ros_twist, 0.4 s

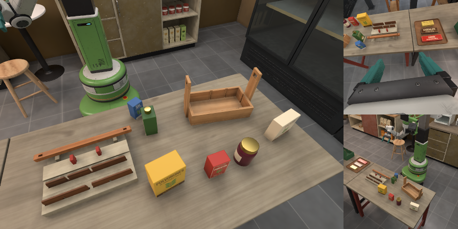R 615 -187 316, 74 16 -65, 24 -97 3, 94. Base. Camera 1350 276 571, -64 15 -75, 24 97 -1

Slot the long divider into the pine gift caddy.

twist: {linear: {x: 0.000, y: 0.000, z: -0.001}, angular: {x: 0.00, y: 0.00, z: 0.00}}
gripper: {position: 0.094}
cmd_vel: {linear: {x: 0.158, y: 0.206}, angular: {z: -0.006}}
